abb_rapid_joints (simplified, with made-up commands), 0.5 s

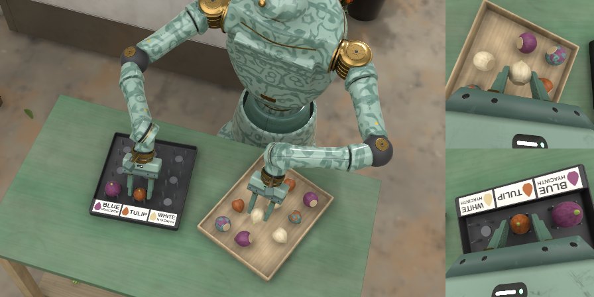R joints 90 35 -74 79 -141 77 7, 726 -197 35, 52 14 -84, 26 -97 0, 49. L joints 98 38 -81 102 -151 96 33, 640 165 67, 50 -2 -87, -4 -100 0, 43. Torso joints 184. Base. Camera 1446 366 1739, -49 -20 -85, -43 90 3
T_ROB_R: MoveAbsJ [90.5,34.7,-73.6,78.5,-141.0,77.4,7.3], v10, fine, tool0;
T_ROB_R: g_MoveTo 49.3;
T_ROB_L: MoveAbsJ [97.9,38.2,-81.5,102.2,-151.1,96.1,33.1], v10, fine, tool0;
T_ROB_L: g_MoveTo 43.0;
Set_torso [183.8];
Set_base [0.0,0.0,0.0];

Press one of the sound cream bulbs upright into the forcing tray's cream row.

T_ROB_R: MoveAbsJ [91.9,34.7,-73.6,78.7,-140.4,79.0,6.6], v30, fine, tool0;
T_ROB_L: MoveAbsJ [99.5,37.3,-81.3,101.9,-150.4,97.7,32.6], v30, fine, tool0;
T_ROB_L: g_MoveTo 36.5;
Set_base [-0.1,-0.1,0.0];
